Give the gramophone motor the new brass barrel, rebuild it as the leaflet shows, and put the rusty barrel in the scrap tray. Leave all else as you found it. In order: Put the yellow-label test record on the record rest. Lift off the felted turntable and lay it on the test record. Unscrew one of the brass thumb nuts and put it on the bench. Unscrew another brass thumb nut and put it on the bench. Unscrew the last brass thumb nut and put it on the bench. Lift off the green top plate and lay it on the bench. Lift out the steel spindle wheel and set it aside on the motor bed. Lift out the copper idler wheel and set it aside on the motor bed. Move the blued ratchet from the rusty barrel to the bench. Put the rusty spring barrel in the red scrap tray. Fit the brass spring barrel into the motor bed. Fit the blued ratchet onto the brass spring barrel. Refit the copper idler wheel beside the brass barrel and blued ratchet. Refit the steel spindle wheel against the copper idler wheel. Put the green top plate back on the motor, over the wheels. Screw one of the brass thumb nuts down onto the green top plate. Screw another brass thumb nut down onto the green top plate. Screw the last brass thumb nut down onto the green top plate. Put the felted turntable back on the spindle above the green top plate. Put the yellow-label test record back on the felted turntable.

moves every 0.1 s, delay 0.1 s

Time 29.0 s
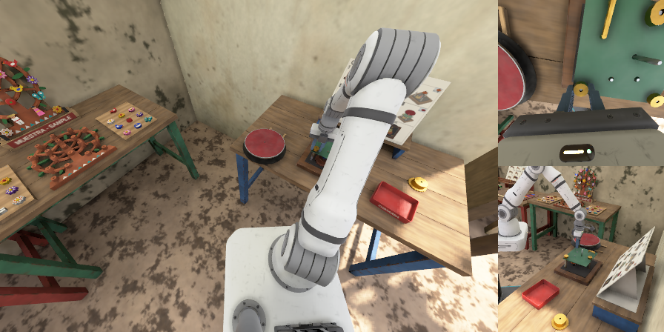C554 R582656390500600500595500468026e558533327

R499500502501500500510
R499500502501500500509
hold
hold
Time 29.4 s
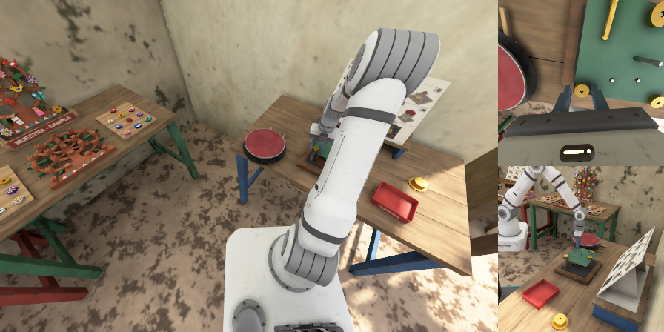C554 R581656390500600500595500468036e558533327

R500500501
R500500508
R498500515
R493500517
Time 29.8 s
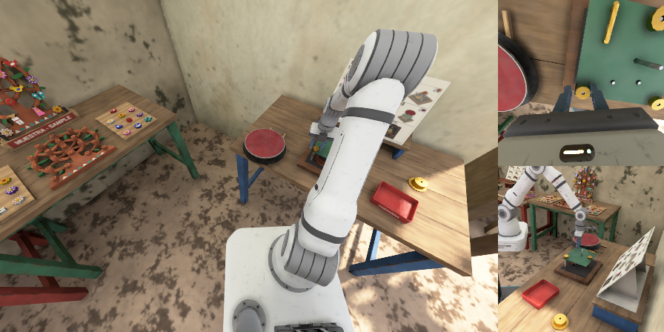C554 R581656392500600500595500468036e558534328

R486500515
R479500508
R478500499
R483500490
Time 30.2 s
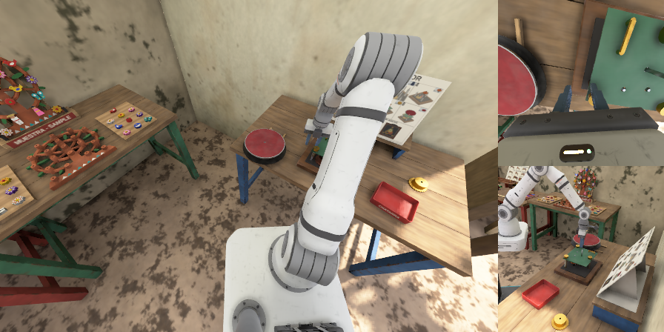C554 R577656397501600501595499468036e556535330

R487500482
R492500477
R497500478
R505500481
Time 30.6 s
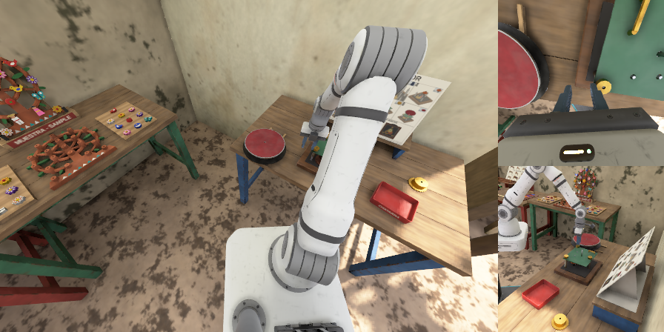C554 R572656392500600501595500468035e553533328

R513501484
R520501491
R521501499
R517501509
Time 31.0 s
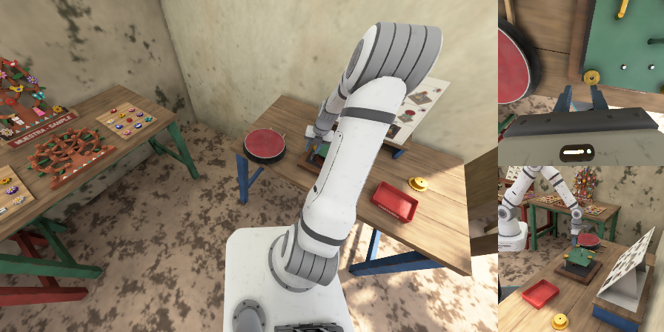C554 R576656386500600500595500468035e555531325

R513500518
R508500523
R503501523
R495500519
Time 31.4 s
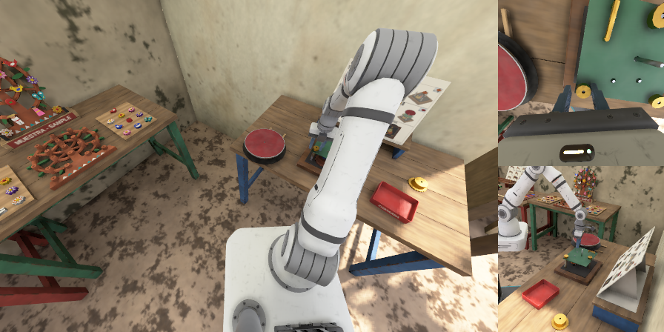C554 R581656392500600500595499468037e557533327

R486500516
R479501508500500501500
R478501499
R484500490
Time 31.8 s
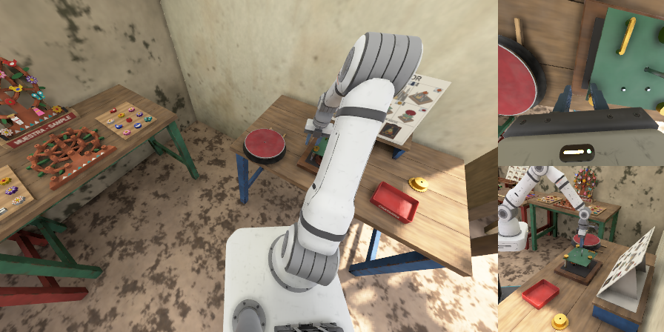C554 R577656397501600500595499468036e556536330

R487501483
R491501477
R497501477
R504500481
